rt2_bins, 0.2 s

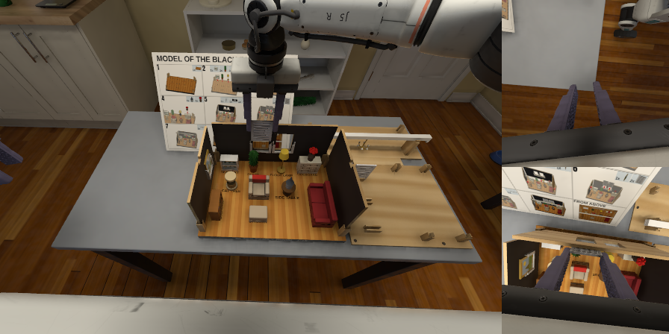R 544 -13 192, 7 0 -100, 0 -100 0, 55. L 330 410 286, 0 0 -100, -97 -23 0, 30. Base. Head 2 54. Camera 143 3 563, 59 2 -81, 3 -100 0

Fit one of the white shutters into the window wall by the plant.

0 128 128 125 128 126 129 153 128 128 128 128 128 128 195 128 128 128 128 128
